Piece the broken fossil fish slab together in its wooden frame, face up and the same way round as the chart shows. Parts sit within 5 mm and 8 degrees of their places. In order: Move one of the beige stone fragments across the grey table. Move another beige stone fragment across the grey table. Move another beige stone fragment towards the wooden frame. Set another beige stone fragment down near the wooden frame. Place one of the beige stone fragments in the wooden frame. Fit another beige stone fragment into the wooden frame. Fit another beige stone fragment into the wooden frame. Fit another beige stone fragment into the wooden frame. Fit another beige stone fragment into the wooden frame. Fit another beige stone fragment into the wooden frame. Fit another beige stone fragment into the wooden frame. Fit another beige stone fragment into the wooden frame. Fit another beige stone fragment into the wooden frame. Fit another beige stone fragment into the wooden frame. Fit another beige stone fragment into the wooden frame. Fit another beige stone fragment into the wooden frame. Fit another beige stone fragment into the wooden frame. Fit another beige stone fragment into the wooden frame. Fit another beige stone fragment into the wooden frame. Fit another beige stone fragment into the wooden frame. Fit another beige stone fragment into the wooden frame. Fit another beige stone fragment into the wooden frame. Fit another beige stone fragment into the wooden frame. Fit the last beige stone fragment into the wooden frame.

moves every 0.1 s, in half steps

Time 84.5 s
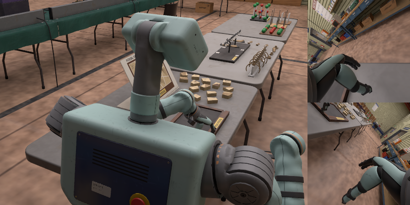C526 R603669454500600500553500585081t513490603i518589604m503590605e584674380 L551674521500600500407500464059t513497605i517425605m503424606e461649494

B500487524
B500483531
B501479537
B501476543
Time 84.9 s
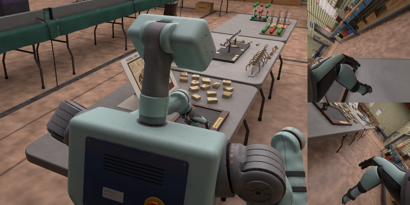C526 R603669462500600500544500590081t513490603i518589604m503590605e591674386 L545674523500600500411500455059t513497605i517425605m503424606e458649488

B501473548
B502470553
B502468558
B502465563
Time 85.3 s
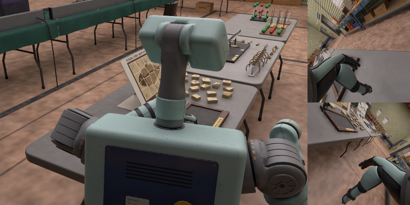C526 R602669475500600500529500596081t513490603i518589604m503590605e602674399 L534674526500600500419500441059t513497605i517425605m503424606e454649477

B502462567
B502460570
B503458574
B503457577
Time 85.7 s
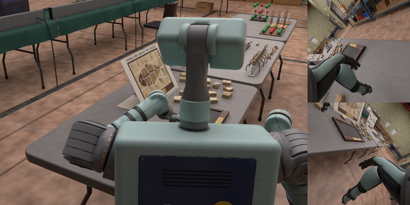C526 R596669492500600500508500600081t513490603i518589604m503590605e614674417 L520674527500600500434500425059t513497605i517425605m503424606e452649462

B503456579
B503455581
B504454582
B504453583
